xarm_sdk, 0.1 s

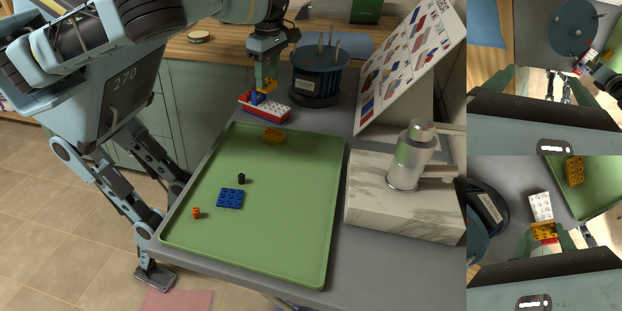R 473 71 106, 0 0 -100, -29 -96 0, 46. L 483 294 301, 0 0 -100, 0 -100 0, 110. Camera 717 -648 475, -34 69 -63, 91 41 -5
right.set_servo_cartesian([472.7, 70.7, 106.1, 179.8, 0.0, -16.8])
right.set_gripper_position(358)
left.set_servo_cartesian([482.6, 293.8, 300.7, -180.0, 0.0, 0.0])
left.set_gripper_position(850)

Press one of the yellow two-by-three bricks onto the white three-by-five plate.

right.set_servo_cartesian([473.2, 70.3, 106.0, 179.9, 0.0, -16.7])
right.set_gripper_position(281)
left.set_servo_cartesian([482.6, 293.9, 300.6, -180.0, 0.0, 0.0])
